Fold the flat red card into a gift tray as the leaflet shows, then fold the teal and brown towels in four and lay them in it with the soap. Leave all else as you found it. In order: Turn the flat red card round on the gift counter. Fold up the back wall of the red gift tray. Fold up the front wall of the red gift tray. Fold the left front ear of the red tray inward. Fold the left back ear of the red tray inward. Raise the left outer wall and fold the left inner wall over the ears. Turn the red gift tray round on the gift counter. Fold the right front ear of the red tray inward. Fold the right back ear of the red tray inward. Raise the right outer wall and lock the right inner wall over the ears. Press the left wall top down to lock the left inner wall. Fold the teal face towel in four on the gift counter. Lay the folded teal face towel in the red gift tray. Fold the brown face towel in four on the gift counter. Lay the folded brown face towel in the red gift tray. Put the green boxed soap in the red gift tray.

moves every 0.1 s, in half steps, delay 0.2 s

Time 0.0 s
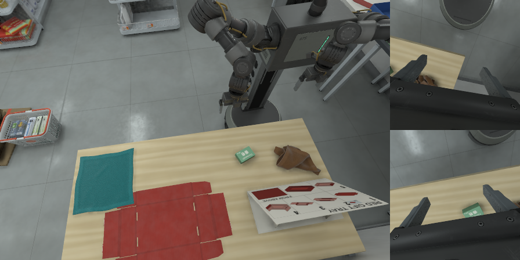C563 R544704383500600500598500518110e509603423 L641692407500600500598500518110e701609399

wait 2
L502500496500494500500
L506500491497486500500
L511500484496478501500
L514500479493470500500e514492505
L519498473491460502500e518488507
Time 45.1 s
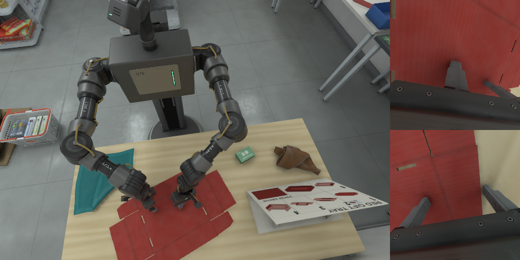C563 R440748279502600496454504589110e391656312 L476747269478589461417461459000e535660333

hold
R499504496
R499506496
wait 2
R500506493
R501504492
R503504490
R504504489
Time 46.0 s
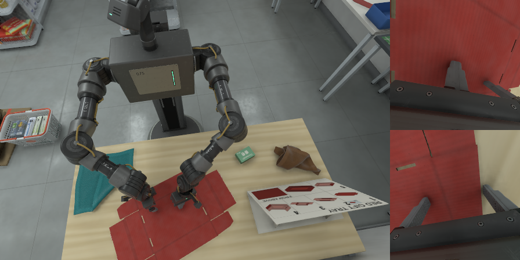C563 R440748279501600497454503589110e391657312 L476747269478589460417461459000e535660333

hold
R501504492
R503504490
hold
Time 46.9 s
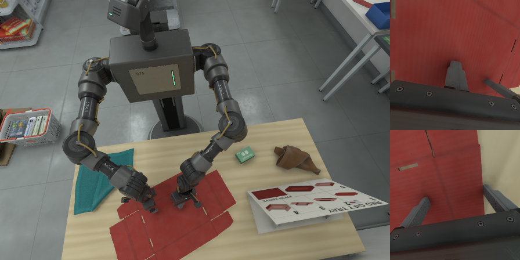C563 R440748278501600497454503589110e393657312 L476747269478589460417461459000e535660333

hold
R504498492
hold
hold
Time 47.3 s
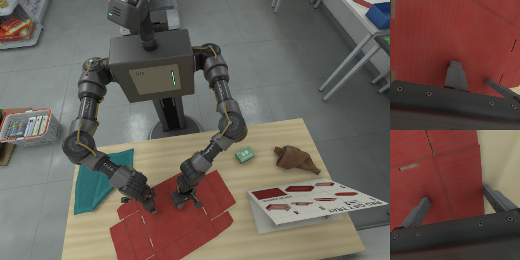C563 R440747278501600497454503589110e393656312 L476747269478589460417461459000e535660333

hold
R504500495 L498526501
R505498494
R504496492 L498528501
R504494492
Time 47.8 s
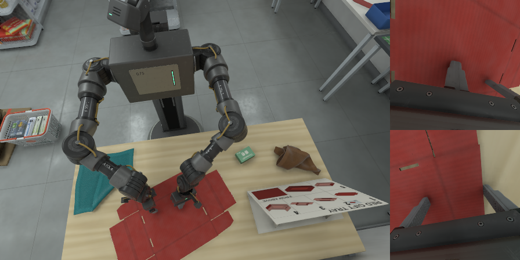C563 R440747278501600497454503589110e393656312 L476747269478589460417461459000e535660333

R504494492
R506494491
R506492491
R506490491
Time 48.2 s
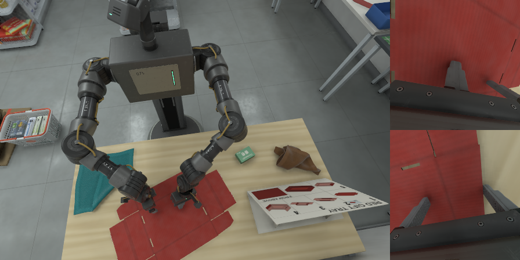C563 R440746278501600497454503589110e393656312 L476747269478589460417461459000e535661333

R507490490
R507492490
hold
hold
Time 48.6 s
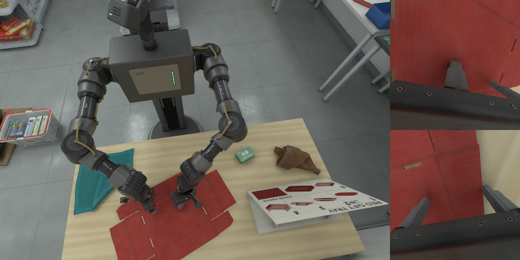C563 R440744277501600496454504589110e393654312 L476747269478589460417461459000e535661333

hold
hold
R491498494502500499460 L501520502
R481496492502500499460 L503510500
R474494489500500500460 L504500502
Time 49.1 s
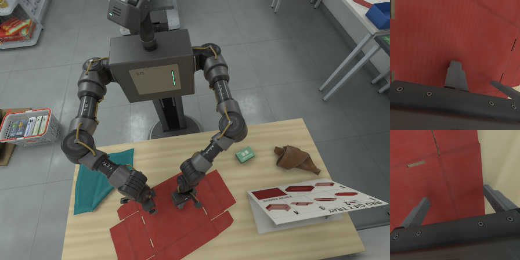C563 R440743277502600497454504589110e392654312 L476747269478589460417461459000e535660333

R473494491498498501460 L506492501
R472494489497486502460 L513486500
R469498483494474505460 L520482500
R467500480491468504460 L532486499499504496500
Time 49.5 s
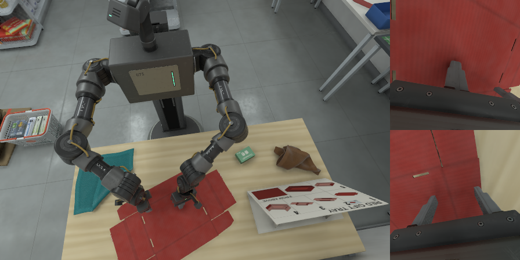C563 R435742275502600496452504588069e389653312 L477746269478590462417462459000e536659333

R467500477489468506460 L543492497499506488500
R465502477489468506467 L556496495499508486500
R465502477491468504500e478486501 L565498496499508486500
R465502477491468504500 L566500497497508487500
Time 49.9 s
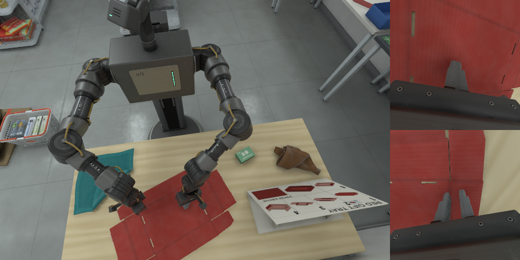C563 R428742270499599490433507574011e384651312 L485743268482590461414466462000e539657334

R466500475489468506500 L566500497497508487500
R466502478489466506500 L563498497499508488500
R465500477489466506500 L564498494500508487500
R465500477491468504500 L564500494499508486500e515484506
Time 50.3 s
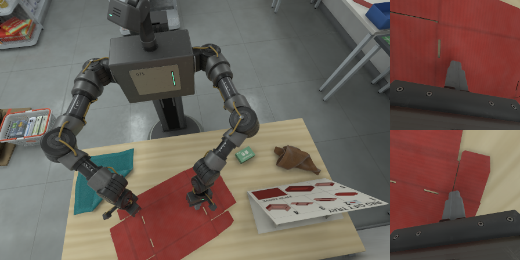C563 R421742265499598482417509555000e379648312 L499743267488591461409474468000e545654335

R466500475491468504500 L566500495497508487500
R467500477489468506500 L565498496497508487500
R467500477489468506500 L566500497499508486500
R467502477491468504500 L565498496499508486500
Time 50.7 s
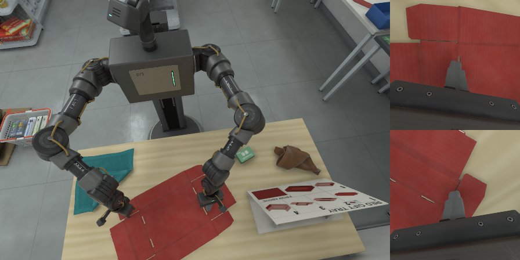C563 R413742260500597475406508533000e373647313 L513743266494592461405483473000e549651337

R467502477491468504500e462510506 L562498496497508487500
R466500478489468506500 L562498496497508487500
R466500478489468506500e462510509 L565500496497506487500e524506509
R473500481491468504500e463514508 L558500496497506487500e519508508
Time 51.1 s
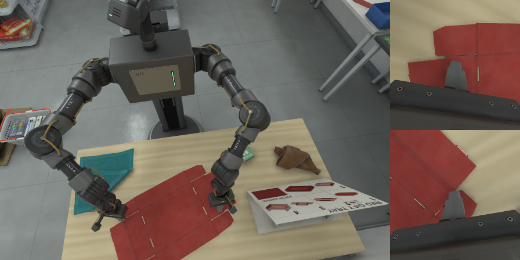C563 R406742255503595469401506509000e366647314 L527742265501591459402492479000e554649339

R477504483491470504500 L550502497499508488500e516504508
R482506486494482502500 L536504498500506493500
R487510493498494501500 L520508500
R493512498 L510512500
